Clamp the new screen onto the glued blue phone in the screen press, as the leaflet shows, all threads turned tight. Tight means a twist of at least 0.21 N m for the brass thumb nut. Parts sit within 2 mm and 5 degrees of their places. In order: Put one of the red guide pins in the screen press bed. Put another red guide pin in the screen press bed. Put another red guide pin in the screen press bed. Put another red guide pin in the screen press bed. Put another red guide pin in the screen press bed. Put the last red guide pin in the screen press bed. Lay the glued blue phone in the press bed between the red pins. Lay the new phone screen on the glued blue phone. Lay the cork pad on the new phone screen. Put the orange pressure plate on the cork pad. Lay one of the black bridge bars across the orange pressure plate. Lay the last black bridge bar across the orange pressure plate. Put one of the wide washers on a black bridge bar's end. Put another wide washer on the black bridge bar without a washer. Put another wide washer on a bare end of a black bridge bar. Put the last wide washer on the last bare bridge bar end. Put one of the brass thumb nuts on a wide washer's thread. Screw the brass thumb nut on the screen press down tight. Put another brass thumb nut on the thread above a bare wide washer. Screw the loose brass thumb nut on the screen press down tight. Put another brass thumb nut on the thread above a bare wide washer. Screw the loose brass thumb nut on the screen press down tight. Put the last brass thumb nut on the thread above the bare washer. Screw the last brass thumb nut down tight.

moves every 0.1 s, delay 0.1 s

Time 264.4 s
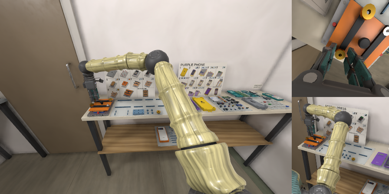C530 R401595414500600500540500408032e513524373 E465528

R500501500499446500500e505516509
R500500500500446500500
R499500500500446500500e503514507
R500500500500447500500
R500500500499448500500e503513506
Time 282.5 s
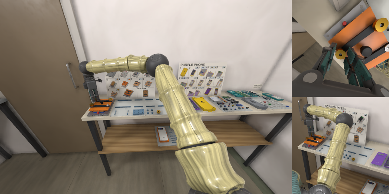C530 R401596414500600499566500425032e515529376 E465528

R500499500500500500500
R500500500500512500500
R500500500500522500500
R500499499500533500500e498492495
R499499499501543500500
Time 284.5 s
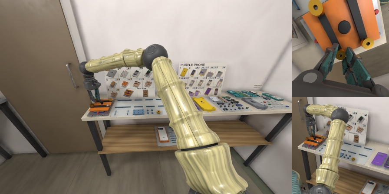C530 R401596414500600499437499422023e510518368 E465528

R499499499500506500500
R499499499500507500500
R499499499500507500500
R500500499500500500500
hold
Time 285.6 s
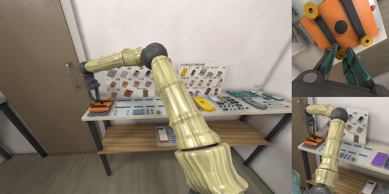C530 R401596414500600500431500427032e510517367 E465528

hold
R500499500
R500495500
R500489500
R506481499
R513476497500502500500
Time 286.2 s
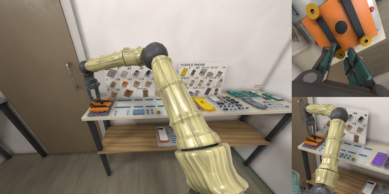C530 R401594414500600500432500427033e510516367 E465528

R527478494500504500500e529485497
R540487491500505500500e542485499
R549495490500507500500e550484498
R552500489500507500500e552486496
R552503488499507500500e552489496
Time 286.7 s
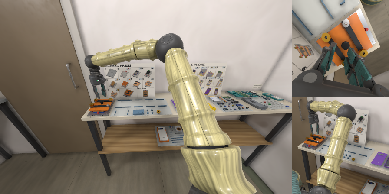C530 R417586410499600500426500433033e527508365 E465528

R554506488499507500500e552492495
R554507489500507500500e551494494
R553508489500508499500e550497493
R553508489499508499500
R553509489499507499500
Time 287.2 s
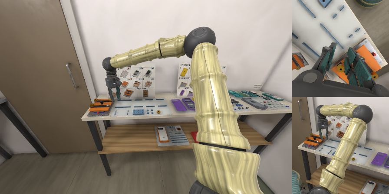C530 R446589404499600501418499443033e556504362 E465528

R552509488499507500500e550503490
R552508488500507500500e551506489
R553508489500507499500e551508487
R554509489500508499500e551511486
R553509488499508499500e551513485
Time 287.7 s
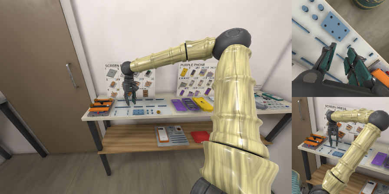C530 R475594398499600501411499455033e584506356 E465528

R553508488499507499500e551516483
R552508489500507499500e551520482
R552508489500507499500e551524481
R544507491500506499500e544523483
R534505493499505499500e533521488
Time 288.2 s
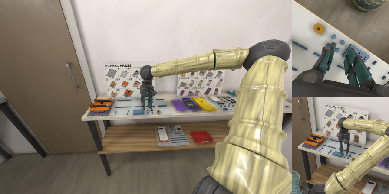C530 R503598392498600501406498467033e613516346 E465528

R526504494499504499500e530530495
R524504495500503499500e532549503
R523504496500503499500e530558506
R519504497500503499500e523551505
R511502498e512529502
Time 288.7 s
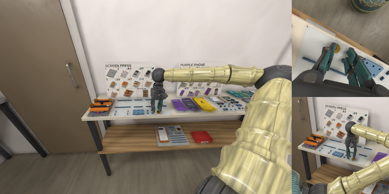C530 R519601389498600500403498474033e631539344 E465528

R503499499e503508501
hold
hold
hold
hold
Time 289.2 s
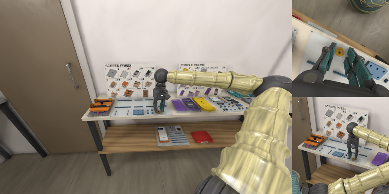C530 R522602388499600501403499476033e635546345 E465528

R499500500
hold
hold
hold
R500502499500501500500e501505501
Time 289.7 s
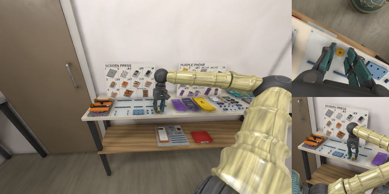C530 R522602388499600500403499476033e634546345 E465528

R500504499e502511503
R500507500e502514504
R500509500e502514504
R500508499e500512504
R500504499e501510503
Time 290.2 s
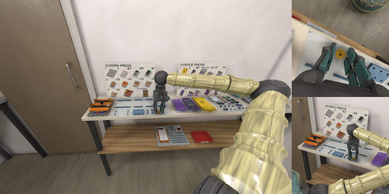C530 R522605388499600500403499476033e635551346 E465528

R500502499
hold
hold
R499499500500500500484
hold
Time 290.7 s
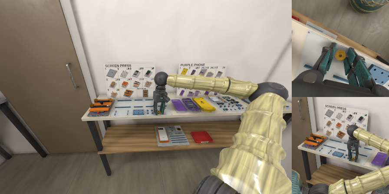C530 R522606388499600500403499477033e636554347 E465528

hold
hold
hold
R500500499500500500493
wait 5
R499500499
hold
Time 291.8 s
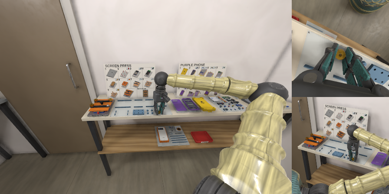C530 R522606388499600500403499477023e636554347 E465528

hold
hold
R499494500e499503502
R498487500e497505504
R493480500500497500500e493501507
R485477501500494500500e487494511
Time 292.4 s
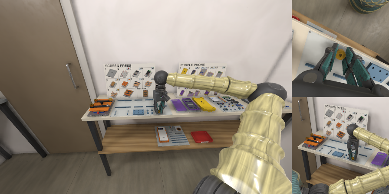C530 R522605388499600500403499477023e635555348 E465528

R475482502500489500500e478483515
R466490503500484500500e472472516
R461494503500482500500e468466515
R460496503501482500500e466469515
R460497504501482501500
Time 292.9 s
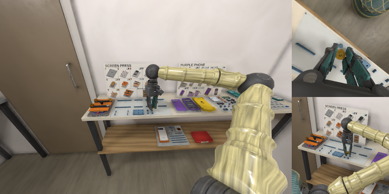C530 R507596390500600500411499455023e623544355 E465528

R459497505500481501500
R460497504500481501500
R459496503500481501500e462474510
R460496504501481501500e461478510
R459496504501481500500e461483511
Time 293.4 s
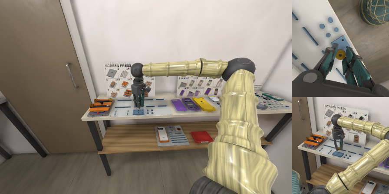C530 R485594392499600499432499427023e602529363 E465528

R460497504500482500500e462488512
R460497504500482501500e463491511
R460496504500481501500e463493510
R460496504501481501500e462494510
R459496504501482501500e462495509
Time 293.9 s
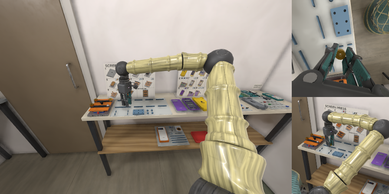C530 R464592394500600499461499408023e581523369 E465528

R460497504500482500500e462497509
R460497504500481500500e461499508
R460497504500481501500e462500507
R463499504501483501500e465502506
R466501504501484500500e468504506
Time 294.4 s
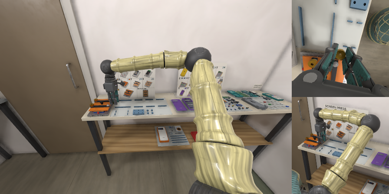C530 R442591396500600499496499400023e559521374 E465528

R475503502500488500500
R484503501500493501500
R494502501501497501500
hold
R500500499500500500500
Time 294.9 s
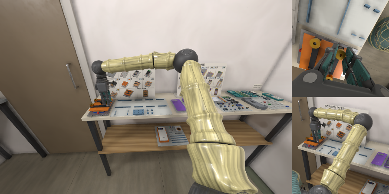C530 R430592397499600500515500401023e548523376 E465528

R500499499
hold
R500501500
R500502500
R500503500
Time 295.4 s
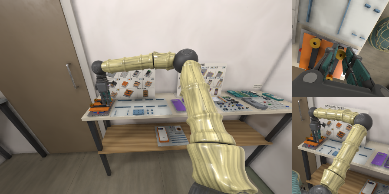C530 R430592397499600500515500401023e548523376 E465528

hold
R499502499
hold
R500501500
R500502500
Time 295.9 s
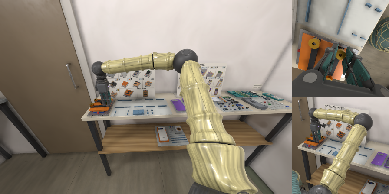C530 R430594397499600500515500401023e548523376 E465528

R500503500
R499502499
R499501499
hold
hold
R499501499500521500500e498495497
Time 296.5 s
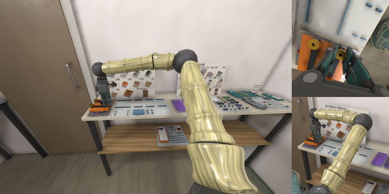C530 R430595397499600500515500401023e548523376 E465528

R499501499500543500500
R499501499500551500500e495484491
R499501499500550500500
R500501499500551500500e494483490
R500501499500551499500
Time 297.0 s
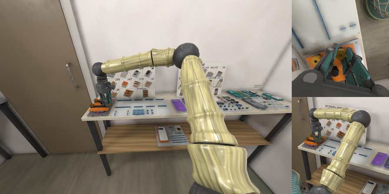C530 R430595397499600500441499420023e546517372 E465528

R500501499499551499504e492482488
R499500499500551500500
R499500499500551500500e490481486
R500500499500551499500
R500500500500551500500e489481484
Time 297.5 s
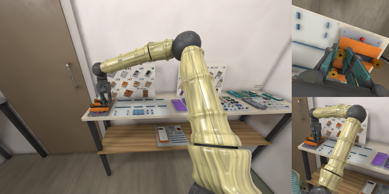C530 R430595397499600500400499493023e542507365 E465528

R500500499500551499500
R500500500500550499500e485480481
R500500500500551500500
R500500500500550500500e482480479
R500500500500547499500
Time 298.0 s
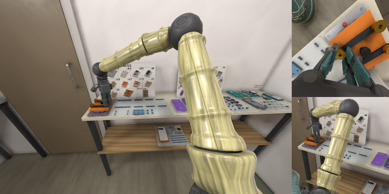C530 R430595397498600499444500583023e535495355 E465528

R500500500500530499500
hold
hold
hold
R500500500500496500510e503504505
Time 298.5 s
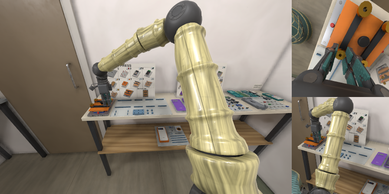C530 R430595397499600500477500597023e530490349 E465528

R500500500500489500509e506507508
R500500500500472500500
R499500499500455500500e516519521
R500500500500447500500
R500501500500446500500e517524524
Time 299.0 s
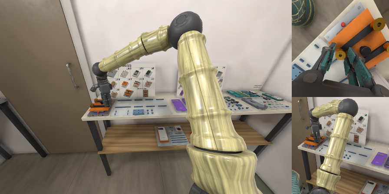C530 R430595397499600500433500574033e534495354 E465528

R499500499500446500500
R499500499500446500500e513523520
R500500500500446500500
R500500500500447500500e511522517
R499500499500446500500
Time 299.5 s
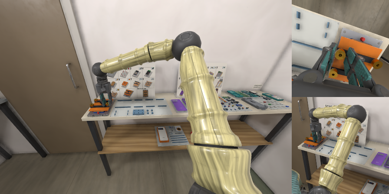C530 R430595397499600499402499482032e542507365 E465528

R500500499500446500500e508522514
R500500500500446500500
R500501500500446500500e506520513
R499500499500446500500
R499500499499447500500e505519511
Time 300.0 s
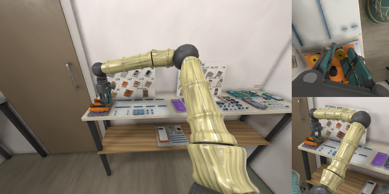C530 R430595397499600500464500407032e546518373 E465528

R500500499500446500500
R500500500500446500500e504518509
R499499500500446500500
R499501500500446500500e502517509
R499500499500447501500
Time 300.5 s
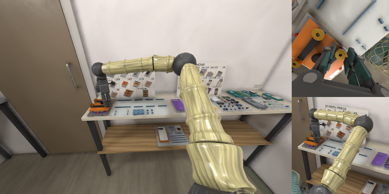C530 R430595397500600500560500420032e548527378 E465528

R500500499500448500500e503515507
R500500499500449500500
R500501500500448500500e501514506
R500500500500448500500
R500500500500449500500e500515506
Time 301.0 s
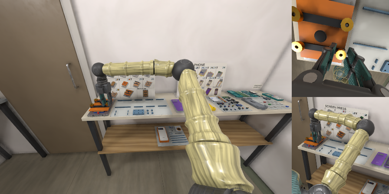C530 R430595397499600500600501505032e549535382 E465528

R499499499500449500500
R499500499499448500500
R500499500500456500500e500510504
R500500500500469500485
R500501500500484500500
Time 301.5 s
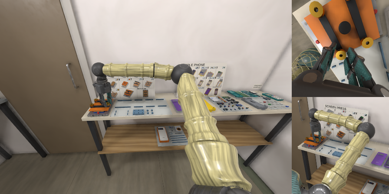C530 R430595397500600500564501577032e550541384 E465528

R500500499500496500500
R499500498500508500500
R499500498500519500500
R499500498500532500493e500495498
R499500498500545500500
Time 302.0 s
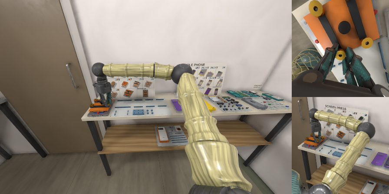C530 R430595398499600500567501574023e550541384 E465528

R499500499500552500504e499489496
R499500498500553500500
R499500498500554500500e499488495
R499500498500554500500
R499500498500553500500e498487494
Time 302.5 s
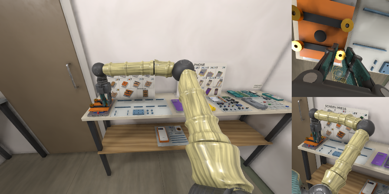C530 R430595398499600500599501488023e549536382 E465528

R499500498500554500500
R499500499500554500500e498485493
R499500499500554499500
R499500499500554499500e496485493
R499500499500554500500
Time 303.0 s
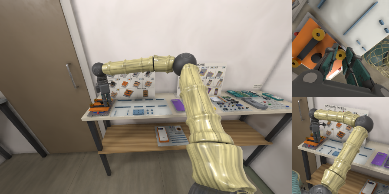C530 R430595398500600500545500411023e548527378 E465528

R499500499500554500500e496485492
R499500499500554500500
R499500499500554500500e495483490
R499500499500553500500
R499500499499552500500e494482489
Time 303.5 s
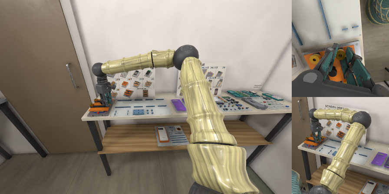C530 R430595397499600500448499414023e547519373 E465528

R499500499500552500500e493482488
R499499499500553500500
R499499499500553500500e491480486
R499499499500553500500
R499499499500553500500e489480484
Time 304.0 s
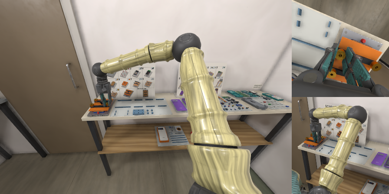C530 R430595397499600500400499495023e543508366 E465528

R499499499500553499500
R500499499500553500500e486479481
R500499499500554500500
R500499500500553499500e482479478
R500499499500552499500
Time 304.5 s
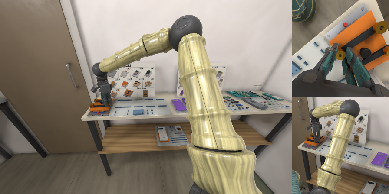C530 R430595397499600500442500582023e536496356 E465528

R500499499500553500500e479479476
R500499499500539499500
R500498500500518499500
hold
hold
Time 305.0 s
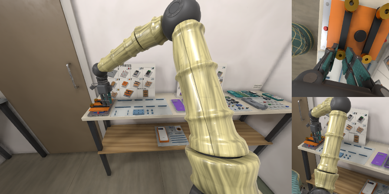C530 R430596397499600500504500600023e527488346 E465528

R500498499500496500510
R500498499500489500509
R500499500500472500500e513512516
R500501500500455500500
R500502501499447500500e520523526
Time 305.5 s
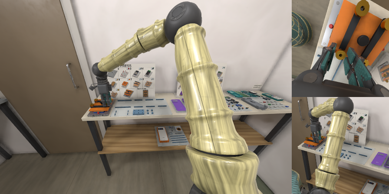C530 R430595397499600500474500597032e530490349 E465528

R500501499500445500500e519525525
R499500499500446500500
R500500500500446500500e515523521
R499500500500446500500
R500501500500447500500e512523519
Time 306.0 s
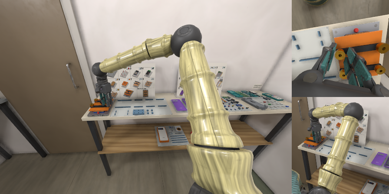C530 R430595397499600500404500528032e540502362 E465528

R500500499500446500500
R500500499499445500500e510523516
R499500499499446500500
R499501500500446500500e507521514
R499500500500446501500
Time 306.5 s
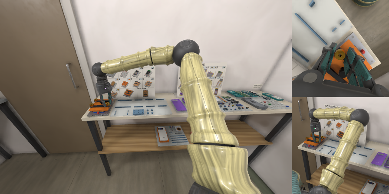C530 R430595397500600499425499434032e545514370 E465528

R500500499500446501500e506520512
R500500500500446500500
R500500500500445500500e503518510
R499500499500445500500
R500500499500446500500e503518509
